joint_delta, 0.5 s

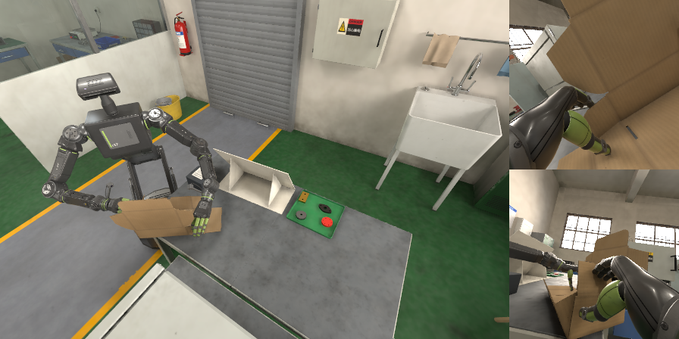R joints 42 36 -63 99 38 7 40, 510 34 897, 28 86 -44, 56 22 79, 71, tips 15 4 124, 21 91 125, 4 90 125, -12 90 121, -28 92 108. L joints 62 39 -58 47 125 -33 -55, 711 280 845, 38 -39 -84, -78 34 -52, 71, tips 14 6 125, 22 -60 125, 4 -101 125, -13 -101 122, -28 -100 104. Torso joints 337. Base. Camera 1412 352 1825, -69 23 -69, 35 94 -3

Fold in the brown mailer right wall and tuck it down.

R255378715638395306440499t500500500i500499500m500500500r500500500l500500500 L473485532482522496444503t497504499i500501500m500500500r500500500l500500500 B500500500
